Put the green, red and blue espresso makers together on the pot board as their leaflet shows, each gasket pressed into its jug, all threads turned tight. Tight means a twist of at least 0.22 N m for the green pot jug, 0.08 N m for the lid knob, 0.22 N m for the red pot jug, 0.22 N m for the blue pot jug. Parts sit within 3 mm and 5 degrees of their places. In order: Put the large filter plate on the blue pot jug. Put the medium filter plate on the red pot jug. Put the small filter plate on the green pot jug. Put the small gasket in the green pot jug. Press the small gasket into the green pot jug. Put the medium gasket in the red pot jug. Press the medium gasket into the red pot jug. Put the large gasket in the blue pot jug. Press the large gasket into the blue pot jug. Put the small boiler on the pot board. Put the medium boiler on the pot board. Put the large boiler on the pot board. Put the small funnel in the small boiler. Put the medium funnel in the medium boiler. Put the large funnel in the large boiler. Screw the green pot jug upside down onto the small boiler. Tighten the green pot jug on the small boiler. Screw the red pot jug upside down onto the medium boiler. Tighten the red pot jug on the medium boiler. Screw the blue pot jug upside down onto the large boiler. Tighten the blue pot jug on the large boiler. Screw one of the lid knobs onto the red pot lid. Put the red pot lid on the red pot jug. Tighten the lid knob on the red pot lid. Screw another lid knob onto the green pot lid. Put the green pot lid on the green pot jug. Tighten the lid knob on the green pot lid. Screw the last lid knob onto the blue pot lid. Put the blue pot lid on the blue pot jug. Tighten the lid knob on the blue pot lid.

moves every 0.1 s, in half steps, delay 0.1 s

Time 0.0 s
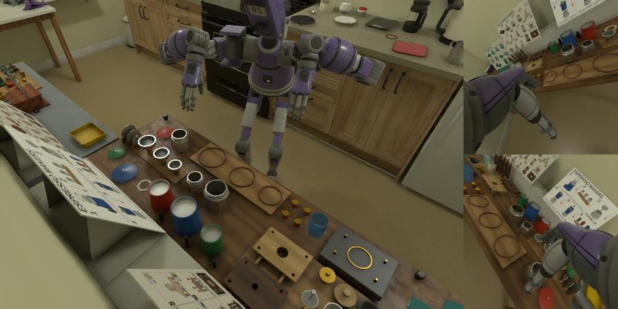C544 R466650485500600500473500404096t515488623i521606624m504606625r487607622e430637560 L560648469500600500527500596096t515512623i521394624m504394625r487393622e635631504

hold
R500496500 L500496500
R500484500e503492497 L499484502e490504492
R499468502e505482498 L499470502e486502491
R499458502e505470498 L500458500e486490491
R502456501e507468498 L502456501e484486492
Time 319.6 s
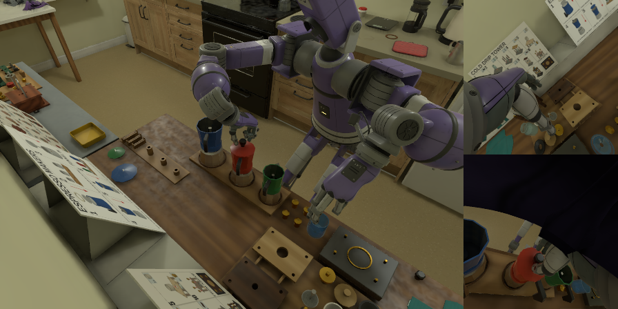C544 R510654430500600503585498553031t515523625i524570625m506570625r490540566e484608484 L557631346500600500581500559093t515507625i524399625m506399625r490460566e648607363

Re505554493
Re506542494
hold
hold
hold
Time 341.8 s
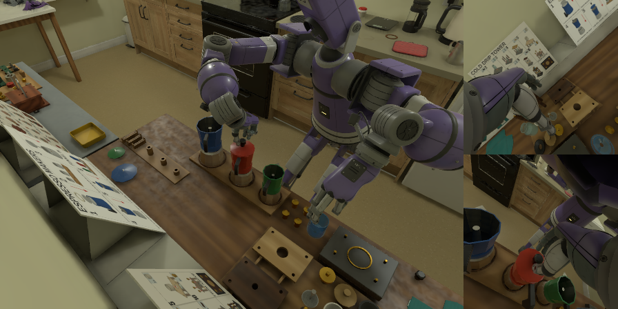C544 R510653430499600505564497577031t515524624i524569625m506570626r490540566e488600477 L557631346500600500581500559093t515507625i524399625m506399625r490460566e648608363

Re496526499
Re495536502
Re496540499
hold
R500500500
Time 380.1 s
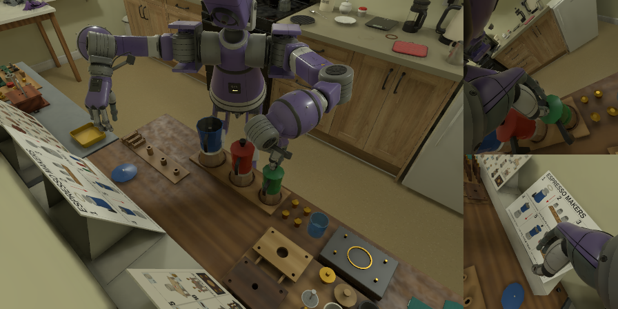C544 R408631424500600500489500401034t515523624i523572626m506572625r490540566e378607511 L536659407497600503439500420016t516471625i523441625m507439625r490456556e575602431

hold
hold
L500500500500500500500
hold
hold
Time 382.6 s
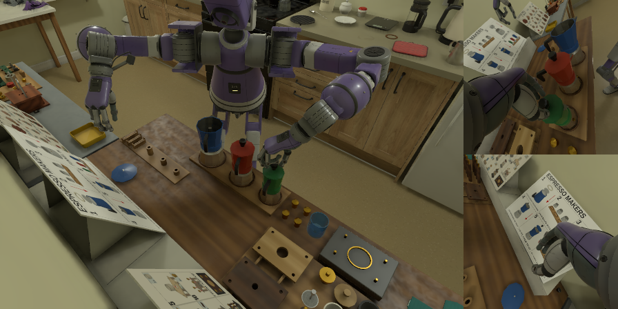C544 R408631424500600500489500401034t515523624i523572626m506572625r490540566e378607511 L535660407501600497600499503031t515476625i523430626m507430625r490460566e611599456

L498500499499426502500
L498500499497428501500e512508515
L500500500499426502500e513532507
L503500499500420500500e503530492
L501498498498416499500
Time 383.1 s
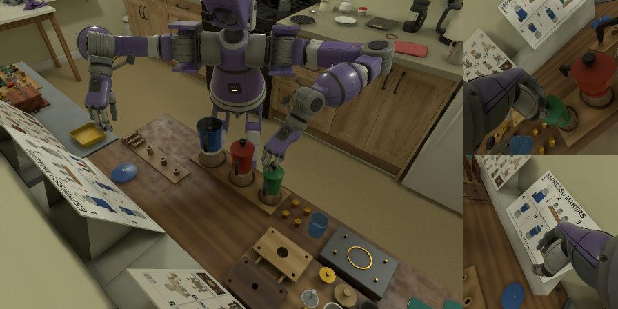C544 R408631424500600500489500401034t515523624i523572626m506572625r490540566e378607511 L535660407502600498573500569031t515476625i523430626m507430625r490460566e615599462

L499498497498408499500
L499500497500396500500
L501500498500388500500e425480424
L501500496499390497500
L501500498499388497500e402482429
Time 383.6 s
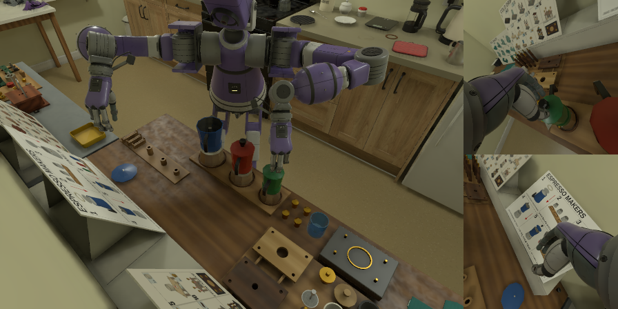C544 R408631424500600500489500401034t515523624i523572626m506572625r490540566e378607511 L535659407503600500501500600031t515476625i523430626m507430625r490460566e605598449

L499502502501392498500e403468444
L501498503501422496500e425460467
L502496501501466496500
hold
hold
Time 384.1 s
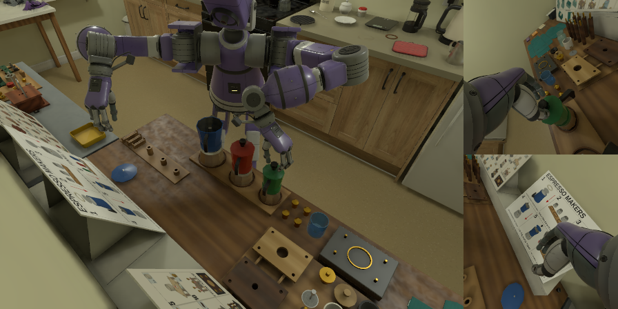C544 R408631424500600501489500401034t515523624i523572626m506572625r490540566e378607511 L535659407503600502423501564031t515476625i523430626m507430625r490460566e585591438

Lt500497500i500502500m500502500
Lt500493500i500506500m500505500
Lm500505500
L500500500500502500500t500493500i500506500m500505500
Lt500498500i500506500m500506500
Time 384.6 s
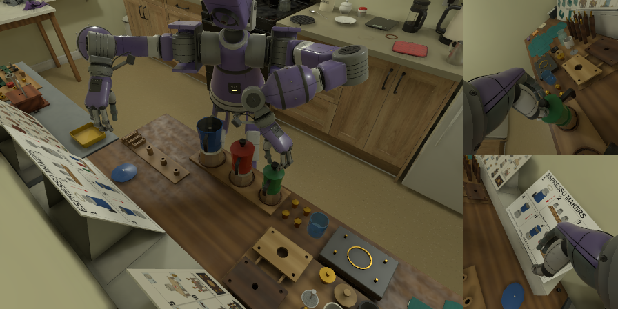C544 R408631424500600500489500401034t515523624i523572626m506572625r490540566e378607511 L535659407503600502423501564022t515471625i523435626m507434625r490460566e585591438

L500502500500504500500t500499499i500506500m500506500
L500502500500508500500t501491498i500503499m500502499
L500504500500534500500t502482494i499505497m499504497r500500497
L500504500502572501500t502475492i499507497m499507496
L500504500502594501500i498509497r500500497
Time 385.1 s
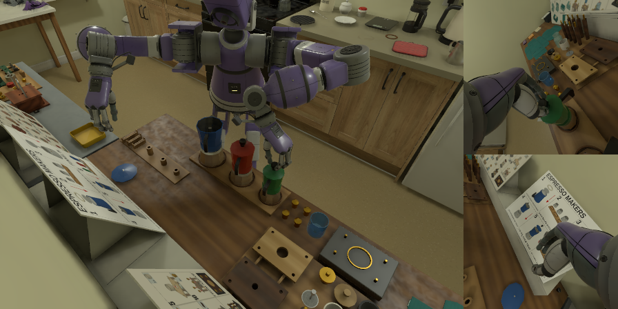C544 R408631424500600500489500401034t515523624i523572626m506572625r490540566e378607511 L535659407503600502432501573017t515470625i524438626m507437625r490460565e588592439

L500502500499602502500i498510497m500509496r500500497
L500502500499602502500
L500504500499600502500t502479493r500500497
L499504502502600501500r500499497
L502504501502602501500
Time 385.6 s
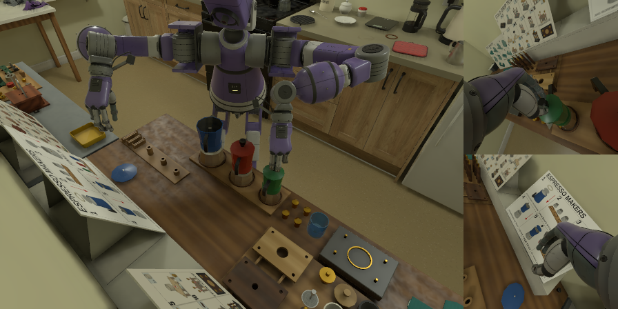C544 R408631424500600500489500401034t515523624i523572626m506572625r490540566e378607511 L535660407504600500508500600016t515469624i523438625m506437625r490460561e609598454

L502504501501600503500r500499497
L500504500501598504500
L501504498499600502500
L501504498499598502500t501479493r500499499
L498504499501600503500
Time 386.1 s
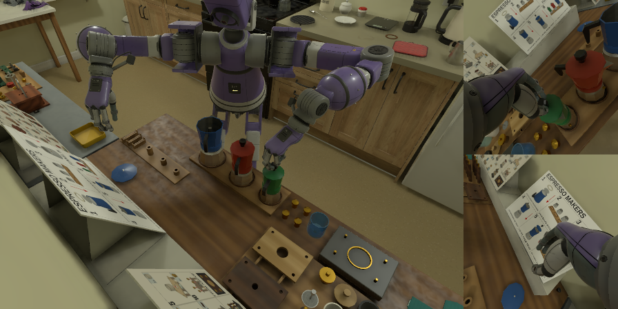C544 R408631424500600500489500401034t515523624i523572626m506572625r490540566e378607511 L535660407502600498586499552016t515469625i523438625m506437625r490459557e616602461

L498504499501602503500
L498504499502602501500
L497504501502602501500
L497504501502600501500
L499504502503602499500
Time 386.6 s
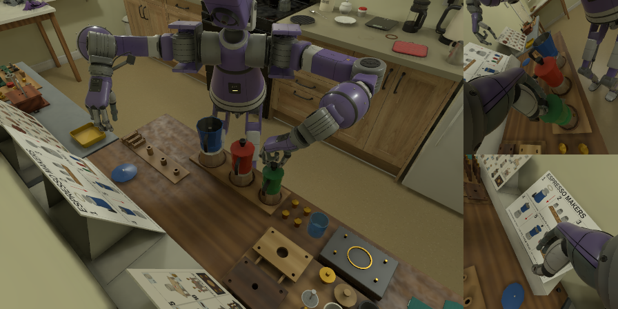C544 R408631424500600500489500401034t515523624i523572626m506572625r490540566e378607511 L535660407498600497588500453016t515469624i523438625m506437625r490458556e605607448

L500504500503602499500
L498504499503602499500
L497504501501600498500
L499504502500600500500
L500504500501600498500
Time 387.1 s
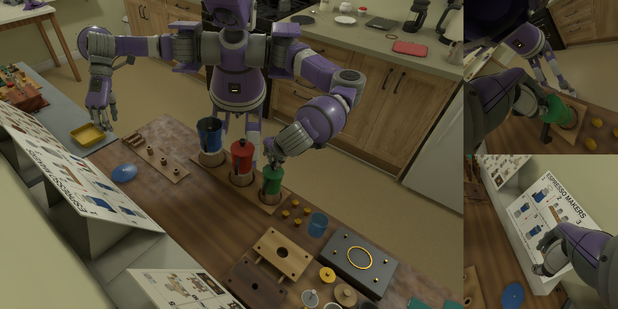C544 R408631424500600501489500401034t515523624i523572626m506572625r490540566e378607511 L535660407496600500522501402016t515469624i523438625m506437625r490458556e585609435

L498504499501600498500
L498504499501600498500
L501502503501578498500
L501502503501540498500
hold
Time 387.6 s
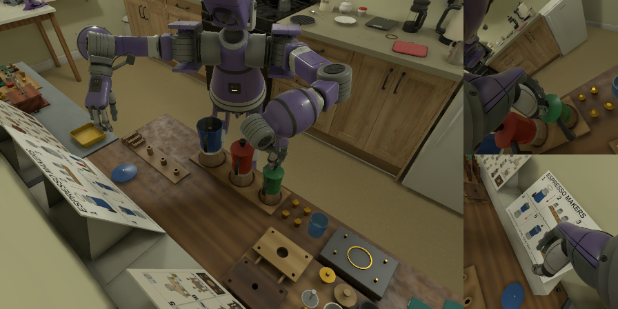C544 R408631424500600501489500401034t515523624i523572626m506572625r490540566e378607511 L535660407498600503435501424016t515469624i523438625m506437625r490458556e574601431

hold
hold
L500500500500500500500
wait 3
L500502500500498500500t501487496i499506498m500505498
L499502502500494500500t500498500i500501500m500501500e499490502
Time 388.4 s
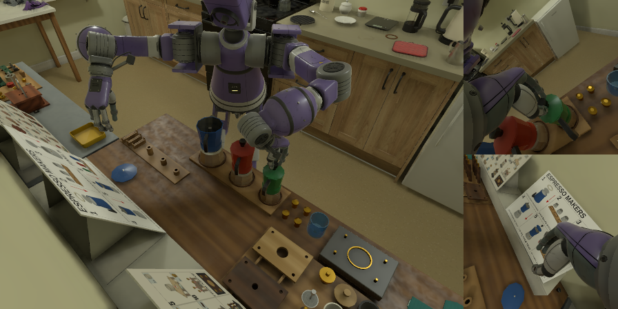C544 R408631424500600500489500401034t515523624i523572626m506572625r490540566e378607511 L536660407498600503428501430016t514469624i523438625m506437625r490458556e574601431

L499502502500492500500t500501500i500499500m500499500e497486501
L500504500501494498500t500501500i500498500m500499500e496490501
L500502500503492499500t500501500i500498500m500498500e496492501
L500500500500482500500t500502500i500497500m500497500
L502500501500446500500t500506499i500494500m500494500r500501503e513498505
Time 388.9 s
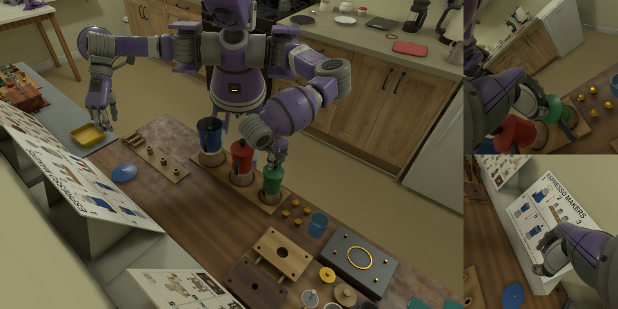C544 R408630424500600500489500401034t515523624i523572626m506572625r490540566e378607511 L535660407499600503433502426021t514471625i523436625m507435625r490458556e573598431

L501500503500410500500r500501505
L499496502498394499500t501503500m500498500r500502506e546510514
L499496502500388500500r500501506
L500498500499388502500r500501505
L500498500499388502500e581502541
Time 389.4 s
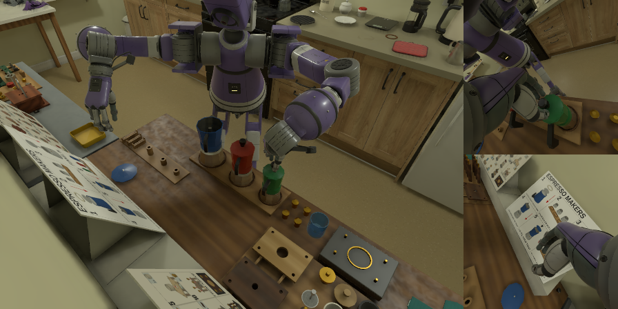C544 R408630424500600500489500401034t515523624i523572626m506572625r490540566e378607511 L535660408498600501506501400031t515476624i523430625m507430625r490460562e582600434

L497498501500388500500
L498498499500386500500e587498561
L500500500499388502500
L500498500497388501500e573490570
L498498499497396501500
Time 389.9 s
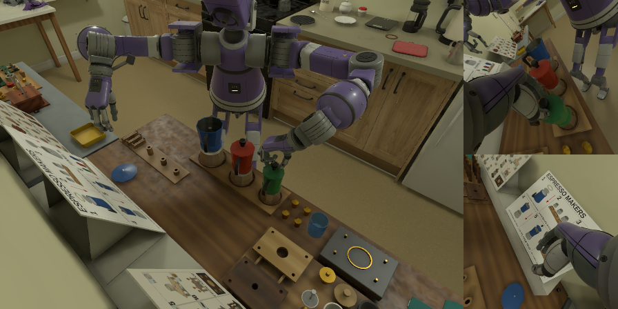C544 R408631424500600500489500401034t515523624i523572626m506572625r490540566e378607511 L535660407500600498590500457031t515476625i523430625m507430625r490460566e604600448

L498498499499408502500e539478552
L498500499499416502500
L498498499497424501500
L500498500497428501500e515496522
L499500502500428500500e513516511
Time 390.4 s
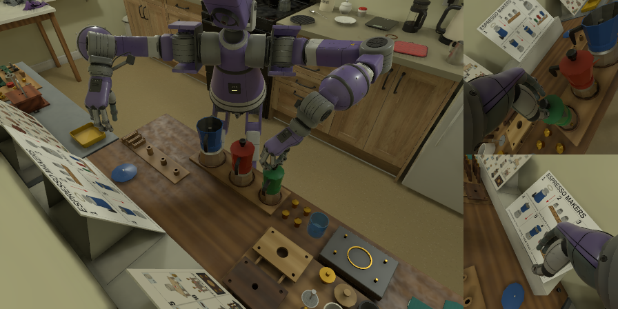C544 R408631424500600500489500401034t515523624i523572626m506572625r490540566e378607511 L535660407501600498594499535031t515476625i523430625m507430625r490460566e613594461

L500500500500424500500e507532498
L499500497498420499500e494536481
L501500496500414500500e479526465
L501500496500400500500
L501500498498416499500
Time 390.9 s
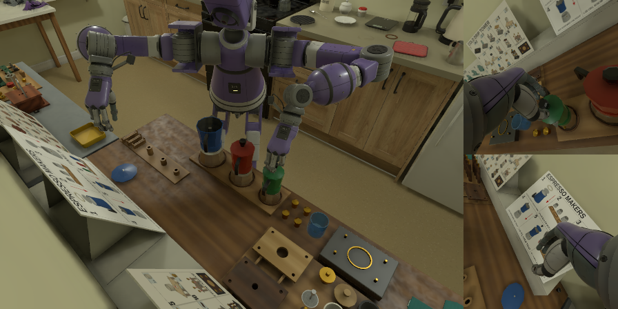C544 R408630424500600500489500401034t515523624i523572626m506572625r490540566e378607511 L535659407503600500539499592031t515476625i523430625m507430625r490460566e613601458

L498498499498456499500
hold
L502500501501498498500
hold
hold
